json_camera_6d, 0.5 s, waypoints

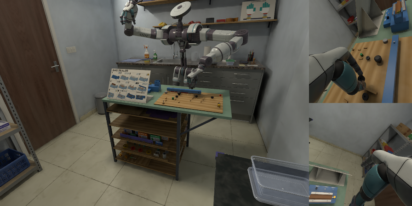R -247 -787 1526, 4 91 41, -62 34 -70, 119, tips 21 -14 152, 30 130 154, 6 130 155. L 345 -152 1437, 5 91 41, 93 -19 31, 8, tips 21 -37 153, 24 -76 155, 9 -55 80. Base. Camera 1395, -4 -91 -41
{"right": {"position": [-0.247, -0.787, 1.526], "rotation": [0.780, 0.229, -0.583, -0.625, 0.343, -0.702], "gripper": 0.119, "thumb": [0.021, -0.014, 0.152], "index": [0.030, 0.130, 0.154], "middle": [0.006, 0.130, 0.155]}, "left": {"position": [0.345, -0.152, 1.437], "rotation": [-0.363, -0.363, 0.858, 0.931, -0.190, 0.313], "gripper": 0.008, "thumb": [0.021, -0.037, 0.153], "index": [0.024, -0.076, 0.155], "middle": [0.009, -0.055, 0.080]}, "base": [0.000, 0.000, 0.000]}

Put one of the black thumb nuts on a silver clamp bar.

{"right": {"position": [-0.247, -0.787, 1.526], "rotation": [0.780, 0.229, -0.583, -0.625, 0.342, -0.702], "gripper": 0.119, "thumb": [0.021, -0.014, 0.152], "index": [0.030, 0.130, 0.154], "middle": [0.006, 0.130, 0.155]}, "left": {"position": [0.228, -0.203, 1.497], "rotation": [-0.522, -0.327, 0.788, 0.852, -0.248, 0.461], "gripper": 0.000, "thumb": [0.022, -0.048, 0.150], "index": [0.025, -0.065, 0.151], "middle": [0.009, -0.056, 0.078]}, "base": [0.000, 0.000, 0.000]}
